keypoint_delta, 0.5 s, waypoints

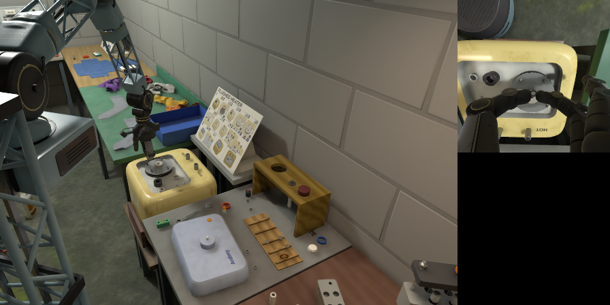R -357 798 1275, 0 100 -1, -46 1 89, 7, tips 0 -17 158, 30 100 173, 0 14 160, -30 100 173. Camera 878, 0 52 85, 100 0 0

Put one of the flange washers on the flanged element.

R485521519498500509503500496t500503499i500500500m500494497r500500500
